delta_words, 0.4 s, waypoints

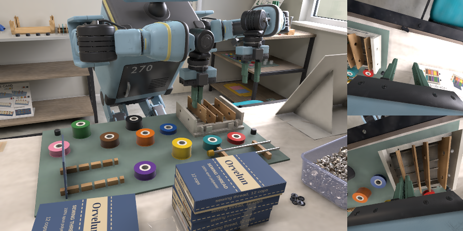R 86 374 863, 2 100 -5, 94 0 34, 3. L 295 328 999, 6 99 -16, 94 0 35, 40. Base. Camera 454, 1 44 90, 100 -2 0

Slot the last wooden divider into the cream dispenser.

R left 4 down 5 away 1 tipaway 1 close 3 L right 0 B500500500
